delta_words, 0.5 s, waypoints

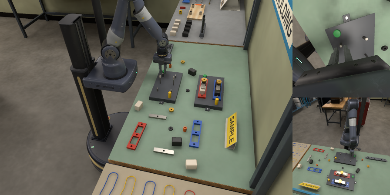R 55 902 1236, 0 100 0, 96 0 -27, 19. Base. Camera 1816, -4 67 74, 100 6 0

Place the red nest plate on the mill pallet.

R left 32 up 56 near 87 tipnear 1 cw 1 open 17 B500500500
